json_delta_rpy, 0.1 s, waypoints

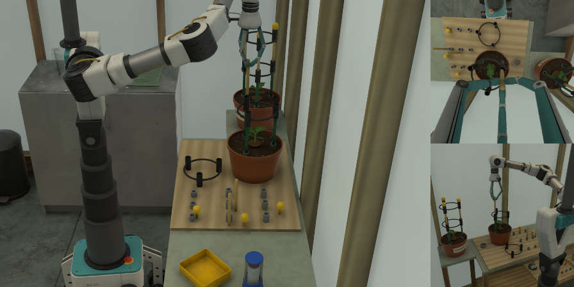R 590 30 1245, 0 0 -100, 57 82 0, 6, tips 0 -9 198, 8 5 198, -9 5 198. Base. Camera 254 -1845 2074, 10 85 -52, 99 -11 0

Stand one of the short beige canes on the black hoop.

{"arm": {"position": {"x": 0.3, "y": 0.0, "z": -2.5}, "rotation": {"roll": 0.0, "pitch": -0.1, "yaw": 0.0}, "grip": 0.08, "thumb": {"thumb_x": 0.0, "thumb_y": 16.5, "thumb_z": -6.3}, "index": {"index_x": -21.8, "index_y": -12.3, "index_z": -10.0}, "middle": {"middle_x": 23.0, "middle_y": -12.9, "middle_z": -10.8}}, "base": {"forward": -0.1, "left": 0.0, "turn_left": 0.0}}
